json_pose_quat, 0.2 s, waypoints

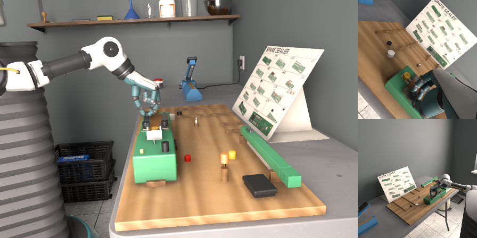R 428 -344 92, 0 0 -100, 99 -15 0, 6, tips 12 35 123, 25 59 125, 4 53 124, -10 41 57, -21 41 52. Base. Camera 121 -1200 315, 42 87 -27, 89 -45 -5
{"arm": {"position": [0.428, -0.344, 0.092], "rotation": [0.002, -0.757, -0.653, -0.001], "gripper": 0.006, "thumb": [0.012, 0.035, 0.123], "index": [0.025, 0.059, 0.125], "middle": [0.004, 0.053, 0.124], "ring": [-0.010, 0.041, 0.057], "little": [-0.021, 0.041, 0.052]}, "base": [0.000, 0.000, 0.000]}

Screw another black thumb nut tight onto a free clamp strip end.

{"arm": {"position": [0.430, -0.342, 0.092], "rotation": [0.003, -0.896, -0.444, 0.000], "gripper": 0.000, "thumb": [0.020, 0.064, 0.110], "index": [0.020, 0.041, 0.117], "middle": [0.005, 0.042, 0.119], "ring": [-0.010, 0.041, 0.058], "little": [-0.021, 0.042, 0.051]}}
